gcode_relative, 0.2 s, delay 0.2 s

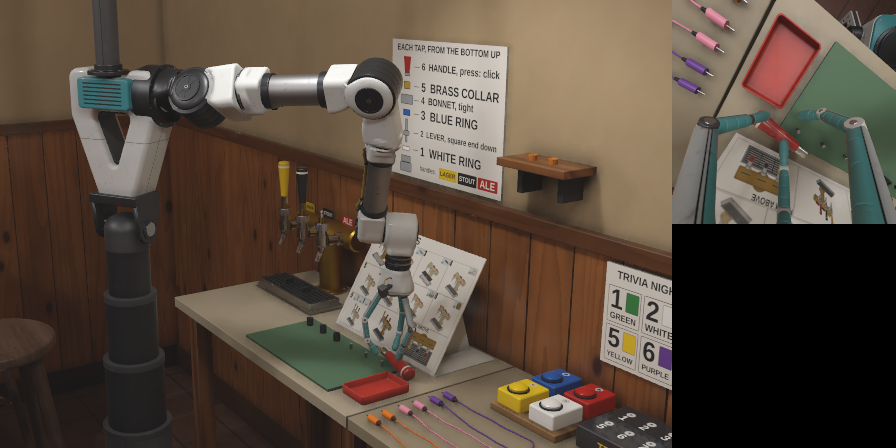R 224 -569 66, -3 7 -100, 49 87 5, 50, tips 0 -31 199, 27 16 199, -27 16 199. Base. Camera -1595 -1310 882, 87 42 -25, 43 -90 0

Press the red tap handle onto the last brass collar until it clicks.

G91 G1 X-0.2 Y-4.2 Z0.6 A0.0 B-0.3 C-0.9 S49.9
